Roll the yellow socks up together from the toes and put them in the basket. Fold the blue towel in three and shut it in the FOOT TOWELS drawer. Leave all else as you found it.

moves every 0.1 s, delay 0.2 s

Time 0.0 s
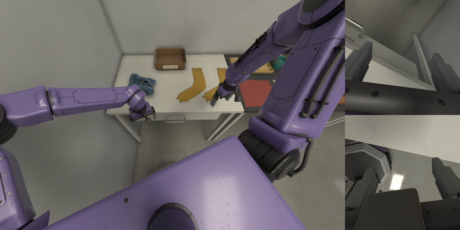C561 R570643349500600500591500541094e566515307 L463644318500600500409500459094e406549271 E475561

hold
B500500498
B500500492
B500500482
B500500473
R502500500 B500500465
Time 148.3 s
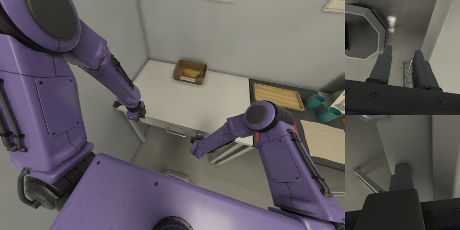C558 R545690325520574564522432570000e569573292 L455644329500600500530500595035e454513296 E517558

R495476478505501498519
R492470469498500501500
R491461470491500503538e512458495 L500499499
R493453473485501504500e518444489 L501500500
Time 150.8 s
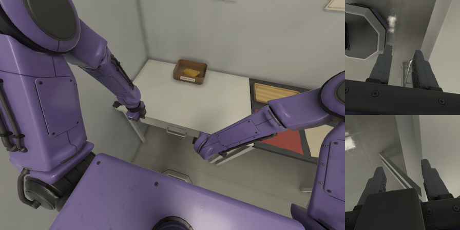C558 R538655303514589543527454585060e579537278 L455644328500600500530500595035e454513294 E517558

done
